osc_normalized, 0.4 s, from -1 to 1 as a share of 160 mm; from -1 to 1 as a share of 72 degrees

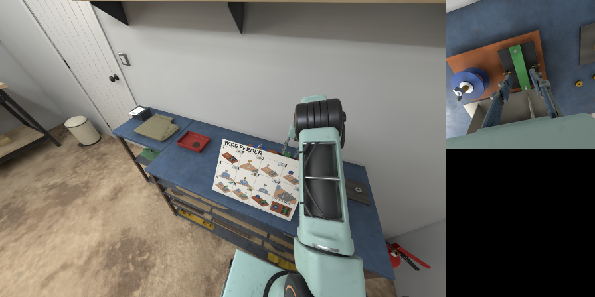R 669 28 926, 0 0 -100, -4 -100 0, 48. Base. Camera -5 166 1542, 65 26 -71, 37 -93 0

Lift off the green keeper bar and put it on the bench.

[0.001, 0.001, -0.063, 0.000, 0.000, 0.000, 0.30, 0.000, 0.000, 0.000]
